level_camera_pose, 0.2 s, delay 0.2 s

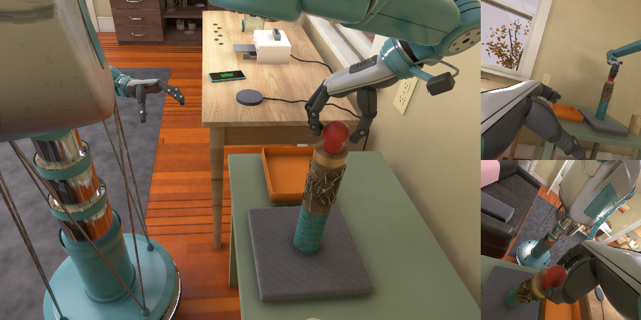R 177 328 473, 0 100 0, -93 1 36, 47, tips 15 16 124, 21 78 126, 4 77 125. L -203 518 828, 48 36 -80, -86 36 -36, 96, tips 15 12 123, 21 -106 124, 4 -106 125. Base. Camera 674, 3 64 76, 100 -4 0
R544582368500600500407501536047t500500500i500500500m500500500 L449629457548536420414536464096t500500500i500500500m500500500 B500500500

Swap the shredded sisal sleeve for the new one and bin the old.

R544582368501600500456500590047i499500500
